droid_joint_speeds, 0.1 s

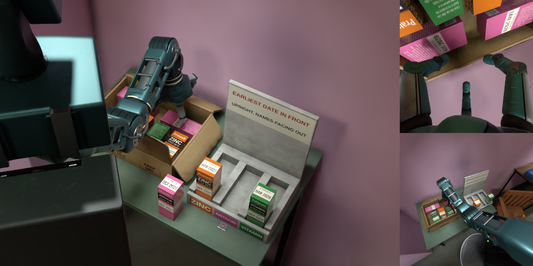R joints 32 36 67 -15 -106 -33, 548 -311 894, 50 -19 -85, 87 6 49, 76, tips 0 -47 152, 40 23 152, -40 23 152. Torso joints 722. Camera -525 -99 2002, 63 -17 -76, -22 -97 3

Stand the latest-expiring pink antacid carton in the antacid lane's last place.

[0.09, 0.03, -0.01, 0.61, -0.24, 1.24, 0.51, 0.000, 0.024, -0.002, -0.026, -0.021, 0.000, 0.027, -0.017, 0.000, 0.000]
